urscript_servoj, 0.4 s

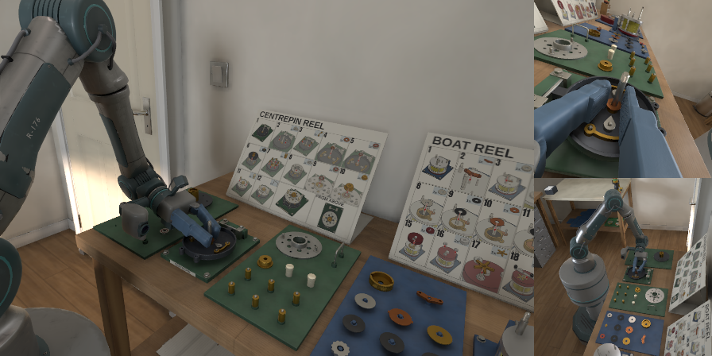R joints 29 39 122 -61 83 -19, 224 -357 43, -79 -56 -27, -58 81 4, 18. Torso joints 75. Base. Camera -368 -244 431, 86 -35 -37, -35 -93 7
servoj([0.5130, 0.6763, 2.1345, -1.0682, 1.4475, -0.3351])
rq_move(205)
set_torso([0.075])
set_base([0.000, 0.000, 0.0000])

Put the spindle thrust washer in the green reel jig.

servoj([0.5139, 0.6761, 2.1339, -1.0681, 1.4474, -0.3374])
rq_move(187)
set_base([0.000, 0.000, 0.0001])
